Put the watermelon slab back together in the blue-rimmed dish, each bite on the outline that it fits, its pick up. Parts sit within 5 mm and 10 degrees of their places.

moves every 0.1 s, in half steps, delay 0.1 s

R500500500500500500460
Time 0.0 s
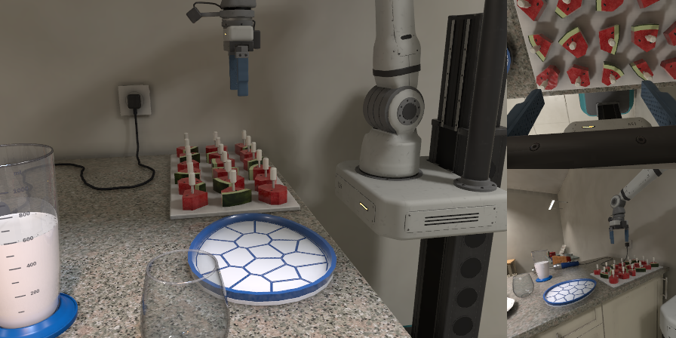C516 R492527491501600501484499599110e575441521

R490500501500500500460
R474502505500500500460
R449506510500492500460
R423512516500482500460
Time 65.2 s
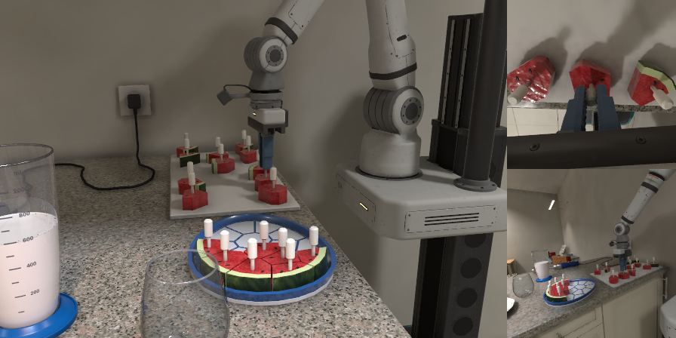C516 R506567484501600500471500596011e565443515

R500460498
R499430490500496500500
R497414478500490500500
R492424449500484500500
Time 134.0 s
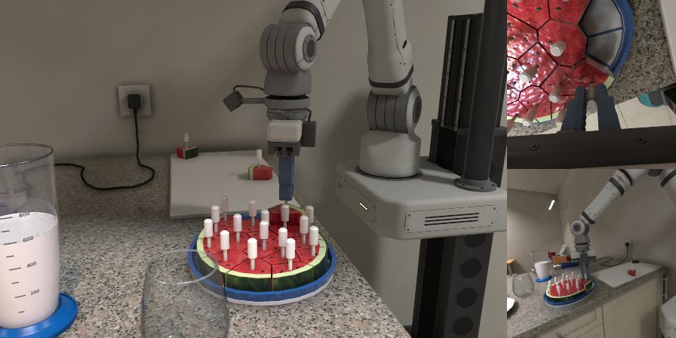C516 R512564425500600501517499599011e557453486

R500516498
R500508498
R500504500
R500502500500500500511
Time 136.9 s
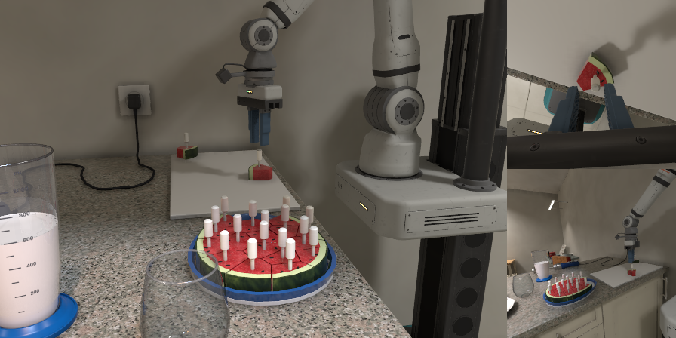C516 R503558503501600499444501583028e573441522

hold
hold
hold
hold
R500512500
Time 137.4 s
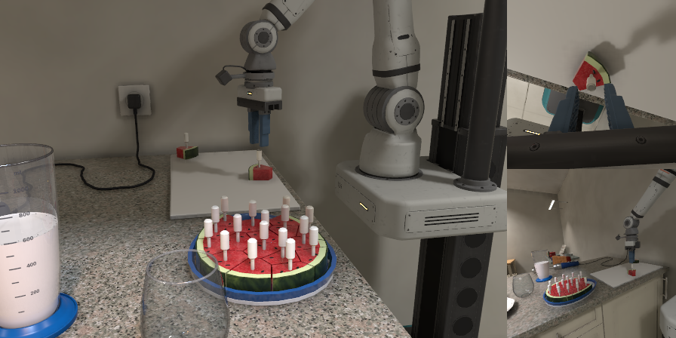C516 R503558503501600500444500583028e573441522

R500528500
R500538500
R500538500500500498481
R502526500
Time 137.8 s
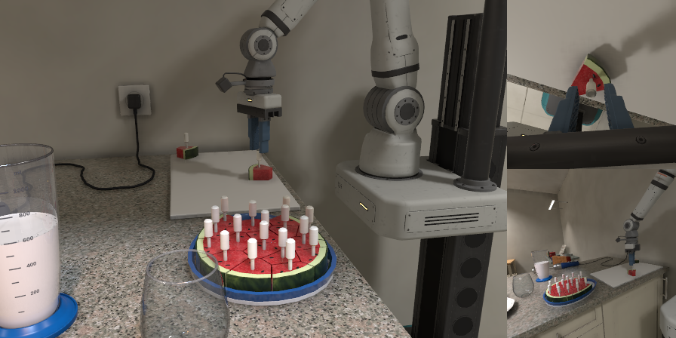C516 R503564503501600500444500583028e568442520

R500514500500500500500
hold
hold
hold
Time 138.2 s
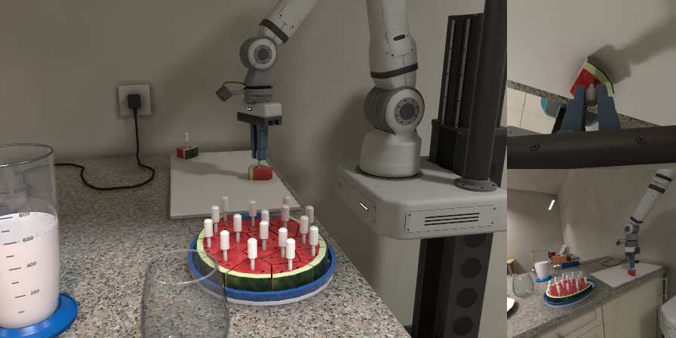C516 R503566503501600500444501583011e567442520

R500502500500500500497
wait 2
R500484500
R500464496
R498436480500508502500
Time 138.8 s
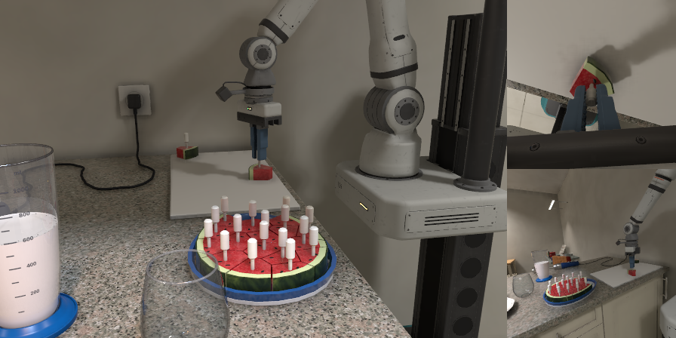C516 R503564503501600500444501583011e569442521

R497422460500516500500
R492428433500524500500
R489448411500532500500
R487468397500534500500
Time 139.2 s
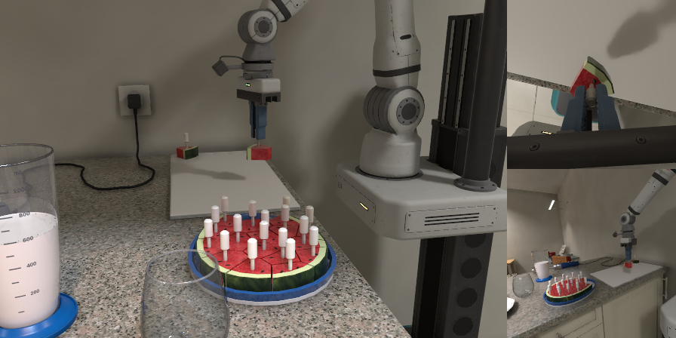C516 R502550493500600501456500590011e574441520

R489482393498534500500
R489492393498534500500
R487498391498536500500
R487504391498536498500
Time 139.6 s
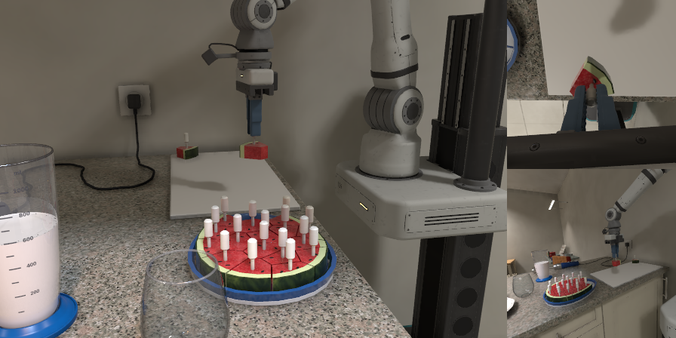C516 R499546471500600501480499598011e567443513

R487508391500534498500
R487516391500534500500
R487522395498534500500
R489534409498528500500
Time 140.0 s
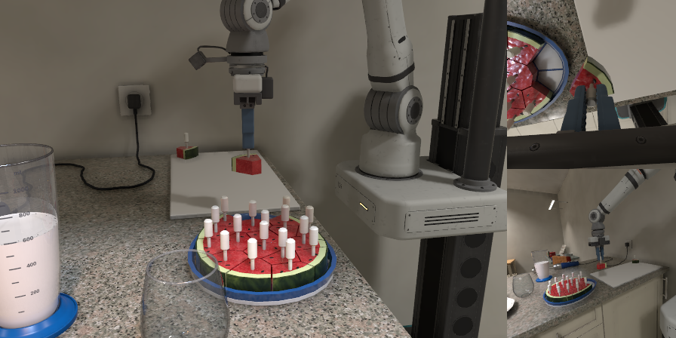C516 R496548450500600501502499600011e559446503

R491544425498520500500
R494544452500512500500
R497534478
R500518496
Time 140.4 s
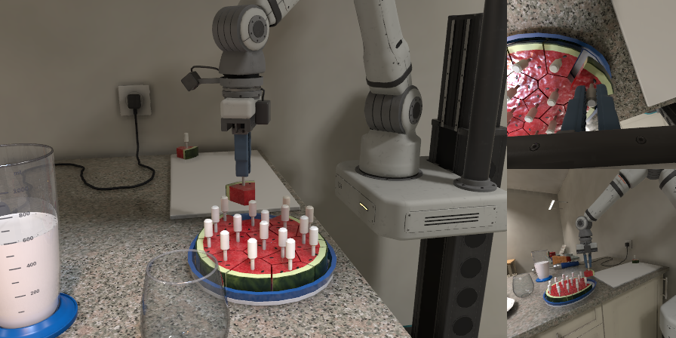C516 R494556435501600501518499598011e552452491

hold
hold
hold
hold
R500506500
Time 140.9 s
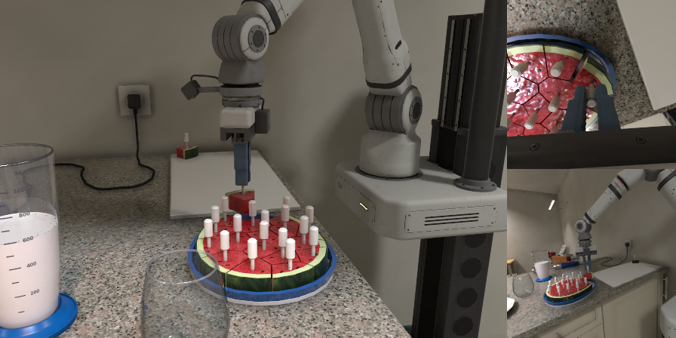C516 R494559434500600501518499598011e551453490

R500512500
R500524500
R500530498
R500532496
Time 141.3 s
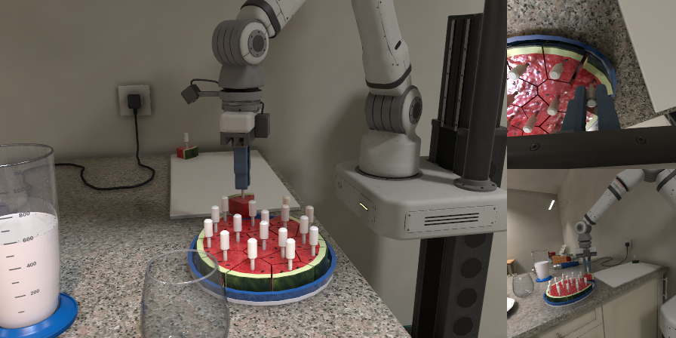C516 R494562434500600501518499598011e550454489

R500524496
R500516498
R500510500
hold
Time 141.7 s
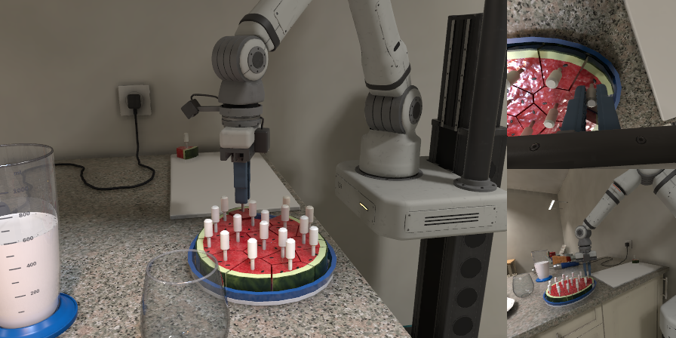C516 R494567433500600501518499598011e548456487

R500502500500500500511
hold
hold
hold
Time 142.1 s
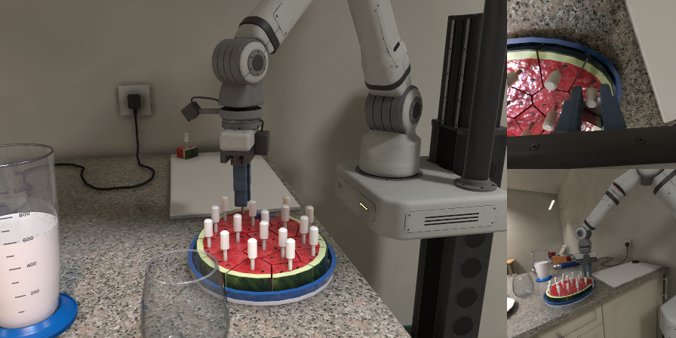C516 R494567433501600501518499598022e548456487

hold
hold
R500468500
R499442508
R489440540500504500500
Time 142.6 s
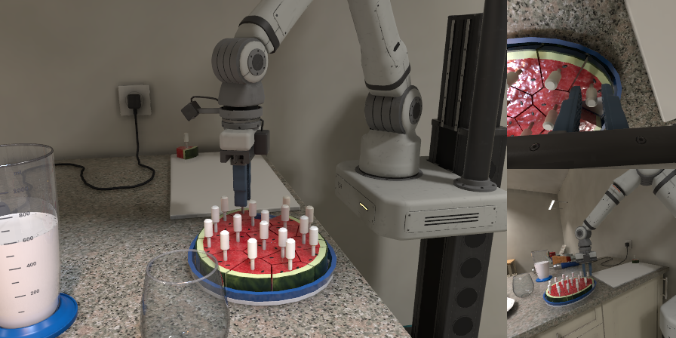C516 R494565433501600501518499598022e549455488

R475458576500510500506
R466476597500518500500
R464486603500524500500
R466494603500528500500
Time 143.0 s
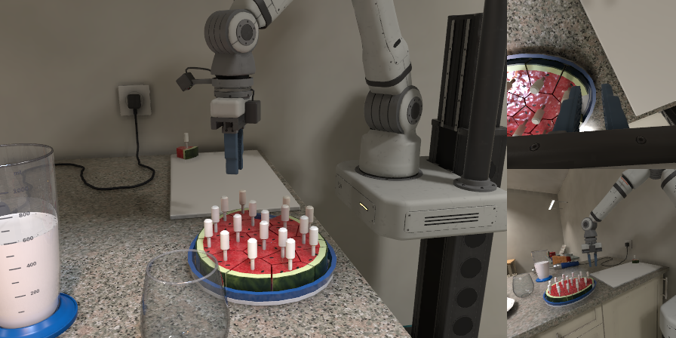C516 R489555449501600501527499596028e552450500

R466498603500530500500
R465500605502532500500
R464500603502532502500
R464500603500530502500
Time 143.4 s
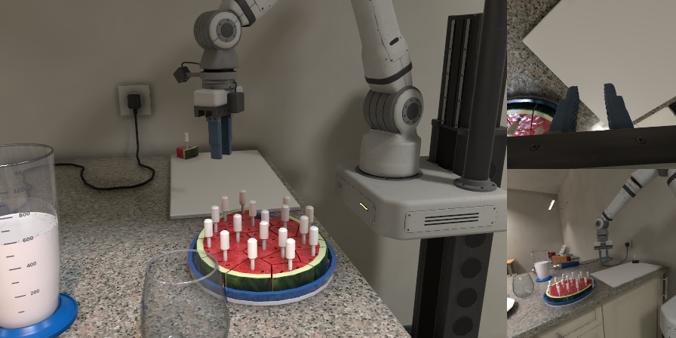C516 R483555468501600500545499589028e552448506

R466500603500530500500
R465500605502532500500
R465500605502532500500
R464500603500530500500
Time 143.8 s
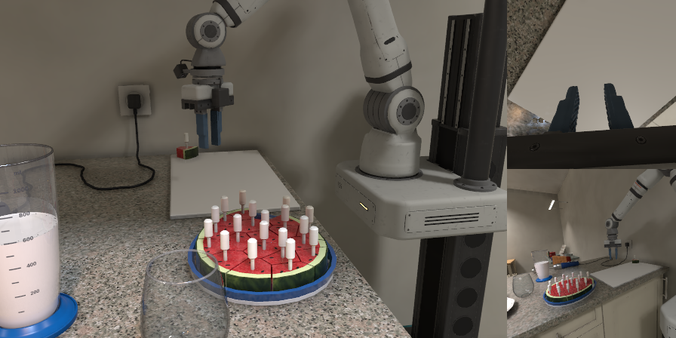C516 R474555493501600500566499575028e550447516

R466500603500530500500
R464500603502530500500
R465498605502530502500
R465500605502532502500
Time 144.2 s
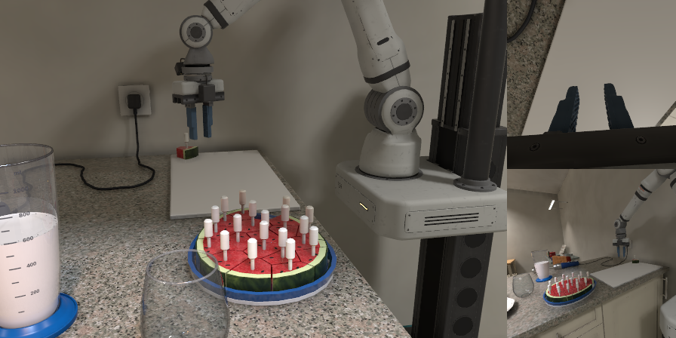C516 R467555514501600500581499559028e546449522

R466502603500532500500
R466502603500530500500
R466504603502526500500
R468506597502522500500
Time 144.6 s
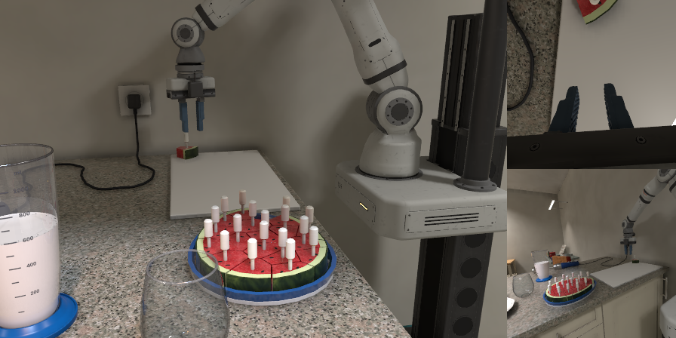C516 R460555536501600499592500539028e540451530

R470508584502516500500
R478510563
R487512538500502502500
R494508517
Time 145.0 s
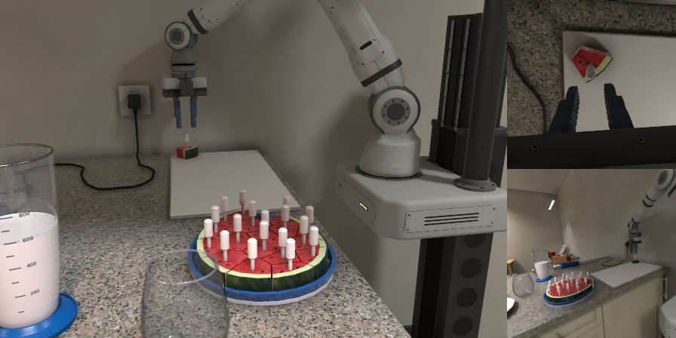C516 R455557551501600500595499530028e535454535

hold
hold
hold
hold
